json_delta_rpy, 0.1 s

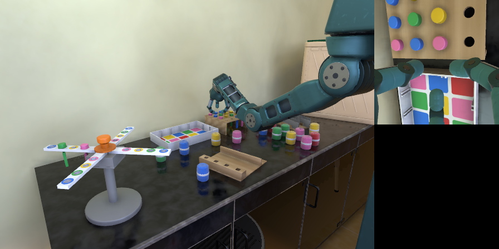R 766 -53 138, 43 -21 -88, -79 39 -48, 36, tips 0 -26 152, 22 13 152, -23 13 152. Base. Camera -291 598 475, 87 -39 -32, -42 -91 -4

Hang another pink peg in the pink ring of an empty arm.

{"arm": {"position": {"x": 3.1, "y": -5.7, "z": -1.2}, "rotation": {"roll": -0.3, "pitch": -0.3, "yaw": -0.5}}}
